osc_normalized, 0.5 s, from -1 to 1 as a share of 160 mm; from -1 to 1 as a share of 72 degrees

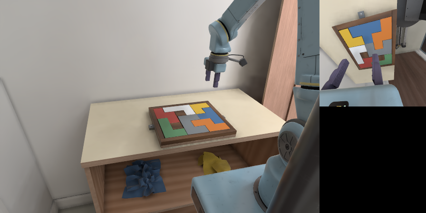R 467 22 193, -1 0 -100, -100 -1 1, 60. Base. Camera -167 384 486, 85 -19 -49, -22 -98 0

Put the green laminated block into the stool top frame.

done
